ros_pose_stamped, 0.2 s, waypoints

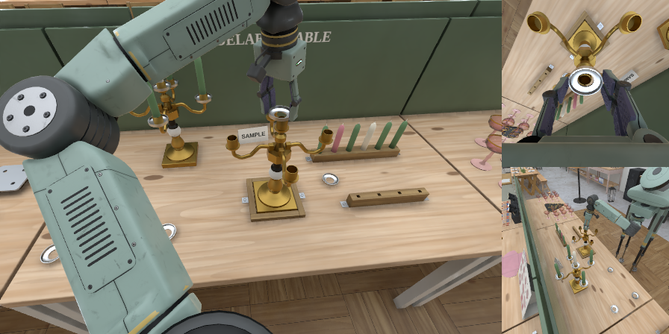R 647 -264 1080, 10 -16 -98, 87 49 1, 56. Base. Camera 232 -30 1352, 67 -26 -70, -36 -93 0
pose: {position: {x: 0.6468, y: -0.2637, z: 1.0802}, orientation: {x: 0.504, y: 0.859, z: -0.046, w: 0.084}}
gripper: {position: 0.0561}
base: {forward: 0.0000, left: 0.0000, turn_left: 0.000}

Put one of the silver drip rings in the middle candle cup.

pose: {position: {x: 0.6471, y: -0.2636, z: 1.0786}, orientation: {x: 0.505, y: 0.858, z: -0.048, w: 0.086}}
gripper: {position: 0.0515}
base: {forward: 0.0000, left: -0.0001, turn_left: 0.000}
